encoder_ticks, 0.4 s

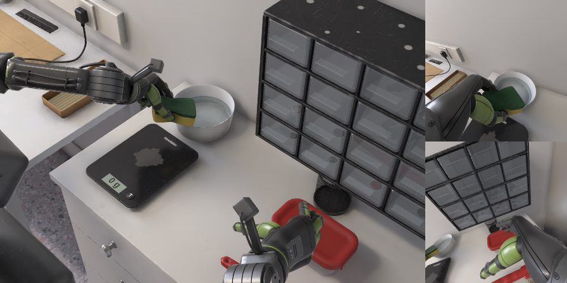R joints 20 51 5 143 -127 82 -87, 426 -210 229, 39 71 -59, 87 -49 0, 96, tips 15 -12 123, 21 106 124, 4 106 125, -13 107 122, -28 104 102. L joints 84 51 -88 109 41 -75 121, 582 212 112, 36 -36 -86, -69 -72 1, 40, tips 20 -18 125, 21 -73 126, 2 -72 125, -10 -40 66, -21 -39 59. Torso joints 361. Camera -70 -542 1017, 51 48 -72, 68 -73 -1
2280,2628,2110,3680,606,2986,1060,96,15,-12,123,21,106,124,4,106,125,-13,107,122,-28,104,102,3008,2626,1051,3283,2519,1197,3427,40,20,-18,125,21,-73,126,2,-72,125,-10,-40,66,-21,-39,59,361

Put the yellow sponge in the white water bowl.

2287,2630,2110,3681,612,2991,1063,96,15,-12,123,21,106,124,4,106,125,-13,107,122,-28,104,102,3053,2474,1034,2991,2609,1251,3261,25,19,-25,125,21,-68,125,3,-68,124,-10,-40,66,-21,-39,59,359
